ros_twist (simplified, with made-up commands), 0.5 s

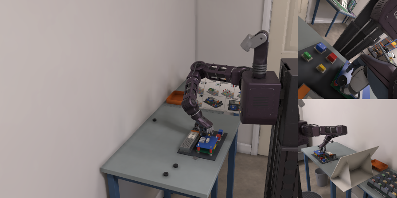R 287 -77 62, 1 0 -100, -96 27 -1, 23, tips 6 13 104, 12 61 105, 5 37 62, -8 34 55, -18 33 50. Base. Camera 288 1503 992, 17 -90 -41, -98 -17 -5

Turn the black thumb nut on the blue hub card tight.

twist: {linear: {x: 0.045, y: -0.030, z: 0.000}, angular: {x: 0.00, y: 0.00, z: 0.00}}
gripper: {position: 0.015}
thumb: {thumb_x: 0.001, thumb_y: 0.002, thumb_z: 0.002}
index: {index_x: 0.002, index_y: -0.001, index_z: 0.000}
middle: {middle_x: 0.000, middle_y: 0.000, middle_z: 0.000}
ring: {ring_x: 0.000, ring_y: 0.000, ring_z: 0.000}
little: {little_x: 0.000, little_y: 0.000, little_z: 0.000}
cmd_vel: {linear: {x: 0.000, y: 0.000}, angular: {z: 0.000}}
